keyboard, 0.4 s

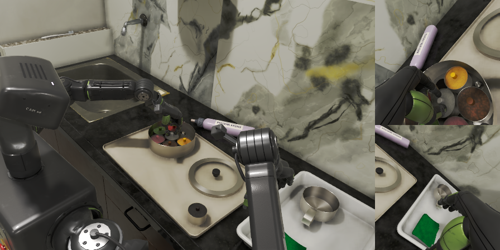R 206 529 530, 0 100 0, 68 0 73, 96, tips 15 -12 123, 21 106 124, 4 106 125, -13 107 122, -28 104 102. L -20 707 1008, 1 100 -2, -92 0 -38, 6, tips 14 -32 125, 15 -63 126, 7 -45 64, -10 -43 57, -22 -41 52. Base. Camera 768, 3 55 83, 100 -6 0

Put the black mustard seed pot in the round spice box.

L> r14 s1 z4 thumb 1 0 0 index 1 1 0 middle 0 1 5 ring 0 3 6 little 0 1 5
